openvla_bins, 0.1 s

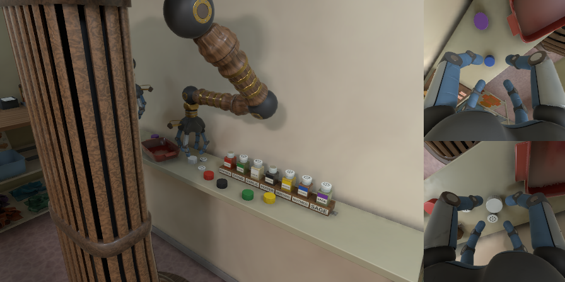R -99 44 1450, 0 92 39, 34 -37 87, 75, tips 0 -47 179, 47 0 179, 0 47 179, -47 0 179. L -446 -151 1639, 0 92 39, 77 25 -59, 75, tips 0 47 179, 47 0 179, 0 -47 179, -47 0 179. Base. Camera 1531, 1 -92 -39

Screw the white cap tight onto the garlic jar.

128 130 129 128 128 128 89 128 132 128 124 128 128 128 124 128 131 128 128 128 128 128 128 128 128 98 128 128 128 128 128 128 128 128 128 128 128 128 128 128 128
